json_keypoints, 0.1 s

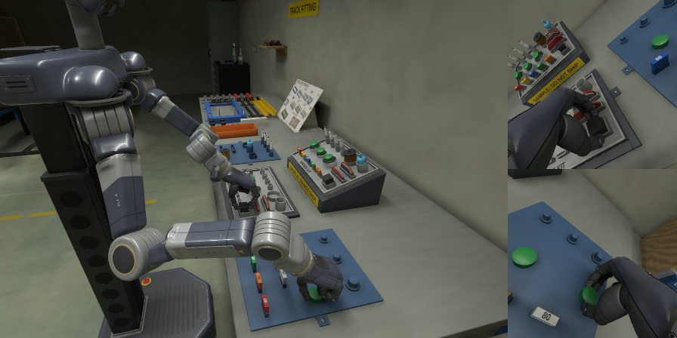R 502 -492 15, 0 0 -100, 100 0 0, 24, tips 15 25 124, 24 65 126, 7 65 126, -10 40 61, -21 40 55. L 399 -152 39, 0 0 -100, -100 0 0, 30, tips 15 -24 125, 24 -69 125, 7 -68 125, -10 -43 55, -22 -42 51. Base. Camera 287 -843 544, 19 86 -47, 98 -22 -1
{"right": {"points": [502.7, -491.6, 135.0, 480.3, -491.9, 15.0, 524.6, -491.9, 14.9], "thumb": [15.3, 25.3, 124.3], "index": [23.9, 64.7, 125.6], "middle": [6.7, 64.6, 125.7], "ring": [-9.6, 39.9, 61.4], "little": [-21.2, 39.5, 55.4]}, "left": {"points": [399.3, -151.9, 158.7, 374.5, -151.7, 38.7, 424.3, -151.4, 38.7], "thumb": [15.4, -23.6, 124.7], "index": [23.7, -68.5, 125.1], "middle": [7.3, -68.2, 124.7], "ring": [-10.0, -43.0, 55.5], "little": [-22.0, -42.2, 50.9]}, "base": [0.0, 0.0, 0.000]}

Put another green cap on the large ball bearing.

{"right": {"points": [503.7, -491.6, 142.8, 488.7, -491.9, 22.8, 518.3, -491.9, 22.8], "thumb": [16.3, 39.3, 121.3], "index": [22.9, 57.8, 123.4], "middle": [5.6, 56.7, 122.6], "ring": [-9.6, 39.9, 58.4], "little": [-20.2, 40.5, 53.4]}, "left": {"points": [400.4, -152.0, 170.0, 369.4, -151.7, 50.0, 431.5, -151.4, 50.0], "thumb": [15.4, -18.6, 124.7], "index": [23.7, -74.5, 125.1], "middle": [6.3, -78.2, 124.7], "ring": [-10.0, -41.0, 59.5], "little": [-22.0, -40.2, 53.9]}, "base": [0.1, 0.0, 0.000]}
